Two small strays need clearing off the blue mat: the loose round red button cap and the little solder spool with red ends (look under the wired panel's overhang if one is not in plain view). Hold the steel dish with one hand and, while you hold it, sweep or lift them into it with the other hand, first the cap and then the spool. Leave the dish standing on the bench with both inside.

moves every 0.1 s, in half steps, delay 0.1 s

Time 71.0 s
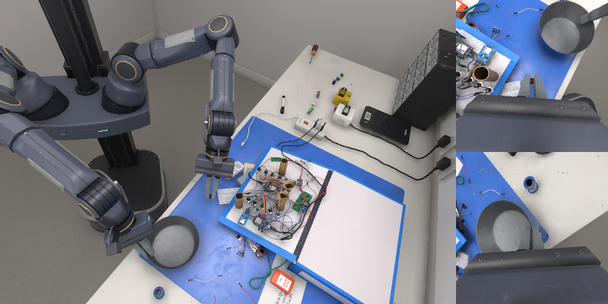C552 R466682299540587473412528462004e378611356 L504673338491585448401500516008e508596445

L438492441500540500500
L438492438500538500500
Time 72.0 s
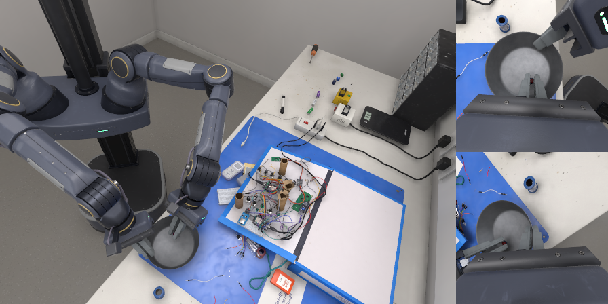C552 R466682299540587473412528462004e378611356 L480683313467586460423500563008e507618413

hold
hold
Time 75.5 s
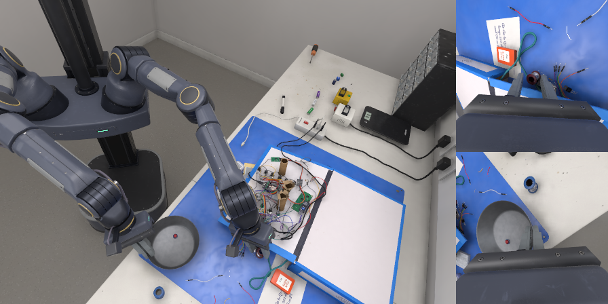C552 R466682299540587473412528462004e378611356 L544682301539589476424546547036e491620388

L503510499
hold
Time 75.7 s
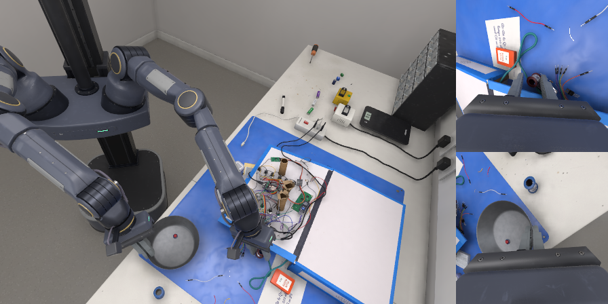C552 R466682299540587473412529462004e378611356 L545683300539589475424546547036e489623386

hold
L500504504501500498464
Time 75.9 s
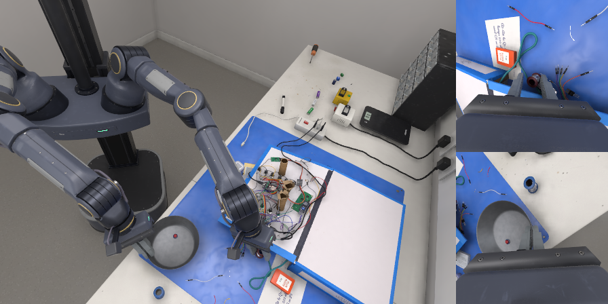C552 R466682299540587473412529462004e378611356 L545683301539589475424546547036e489623386

hold
hold
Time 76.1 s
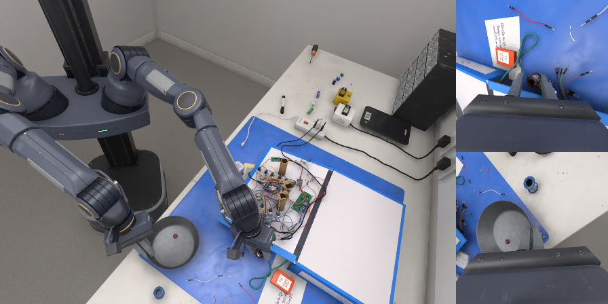C552 R466682299540587473412529462004e378611356 L545683301539589475425546547036e489623386

hold
hold
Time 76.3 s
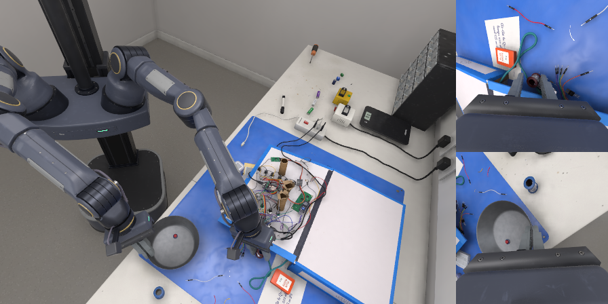C552 R466682299540587473412529462004e378611356 L545683301539589476425546547028e489623386

hold
hold
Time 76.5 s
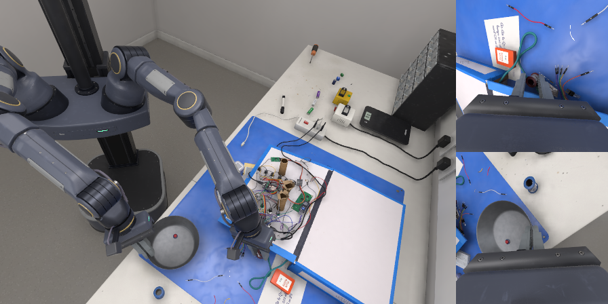C552 R466682299540587473412528462004e378611356 L545684301539589476425546547026e489623386

hold
hold
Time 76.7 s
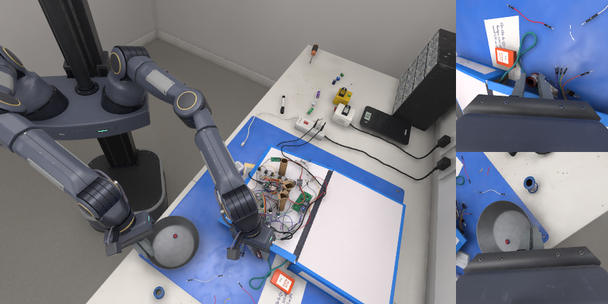C552 R466682299540587473412528462004e378611356 L545684301539589476425546547025e489623386

hold
hold
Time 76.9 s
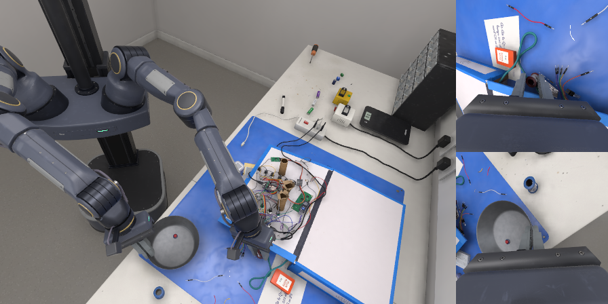C552 R466682299540587473412528462004e378611356 L545684301539589476425546547025e489623386

hold
L494482495
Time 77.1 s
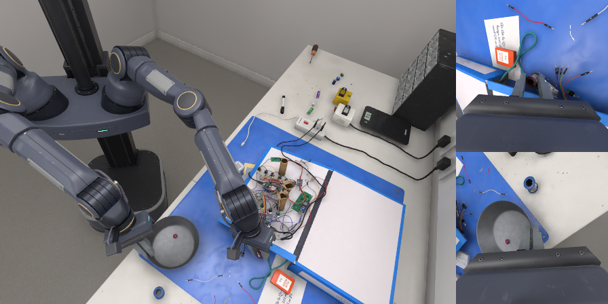C552 R466682299540587473412528462004e378611356 L545684301539589476425546547025e489623386

L484460487
L462444487500504500500
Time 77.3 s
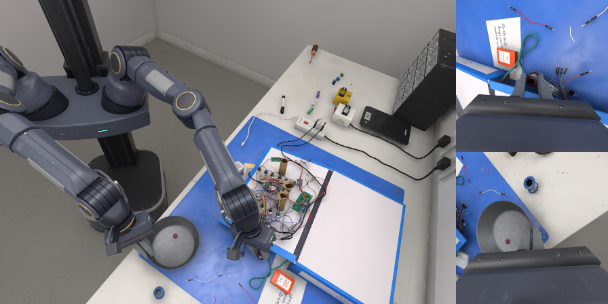C552 R466682299540587473412528462004e378611356 L544681300539589476425546547024e488623385

L442438494497512501500
L437454503497522501500
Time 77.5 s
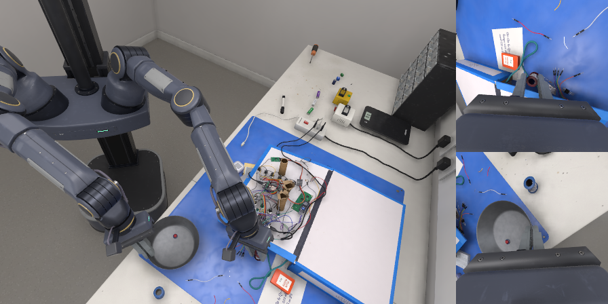C552 R466682299540587473412528462004e378611356 L540676298538589475426546549023e487620385

L438472506496532503500
L441486505498538504500
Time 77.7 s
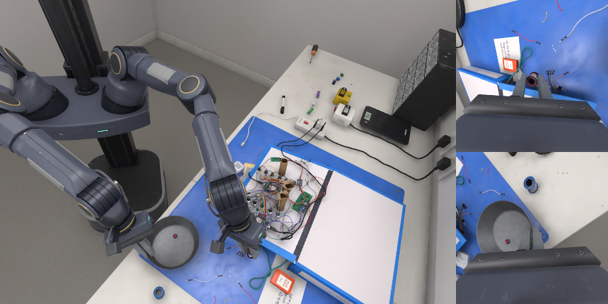C552 R466682299540587473412528462004e378611356 L534672298536589471430546555023e491613390

L445492505496538503500
L447494506496538503500
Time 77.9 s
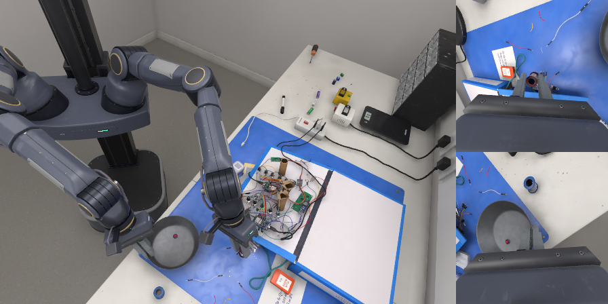C552 R466682299540587473412528462004e378611356 L528671299530589465438546564023e494610395

L449494507495538504500
L452492506495538504500
